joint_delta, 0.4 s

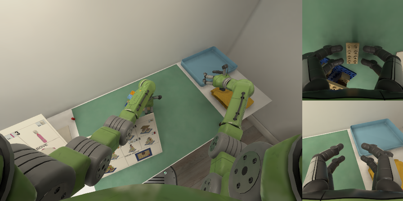R joints 30 -13 65 41 62 -67 50, 645 -359 222, 79 21 -57, 26 -97 0, 42, tips 19 -29 147, 18 29 146, -18 29 147, -18 -29 147. L joints -21 23 12 43 29 -94 57, 534 21 8, 0 0 -100, -99 -14 0, 43, tips 18 30 130, 18 -29 131, -18 -29 131, -18 29 131. Torso joints 801. Base. Head 0 60. Camera 99 -2 869, 50 0 -87, 0 -100 0

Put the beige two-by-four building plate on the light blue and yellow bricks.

R499504499497498501501500t500499500i500500500m500499499r500500500 L501521475475485536484501t500500500i500500500m500500500r500500500 T499 B500500500
